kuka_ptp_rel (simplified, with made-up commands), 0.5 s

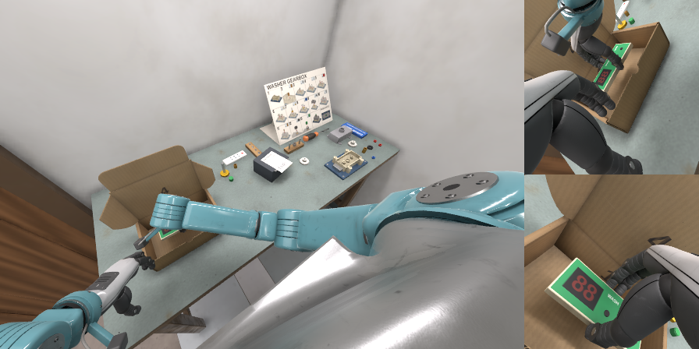R joints 34 -1 -50 89 -6 -86 51, 488 15 86, 0 0 -100, 100 0 0, 51, tips 16 13 124, 21 79 125, 4 80 125. L joints 1 19 -21 139 18 -90 5, 341 136 131, 0 1 -100, -87 50 0, 73, tips 15 -3 124, 21 -90 125, 4 -91 125. Torso joints 370. Base. Head -35 49. Camera 112 -45 623, 54 -38 -75, -58 -82 0

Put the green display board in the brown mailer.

R: PTP_REL {A1 -2.89, A2 -0.29, A3 -1.18, A4 -9.63, A5 -2.88, A6 10.92, A7 3.01}
R: GRIP(36.5)
R: SET_thumb({thumb_x -0.5, thumb_y -6.4, thumb_z 1.0})
R: SET_index({index_x 0.6, index_y 4.3, index_z 1.3})
R: SET_middle({middle_x -0.1, middle_y 1.8, middle_z 1.3})
L: GRIP(72.9)
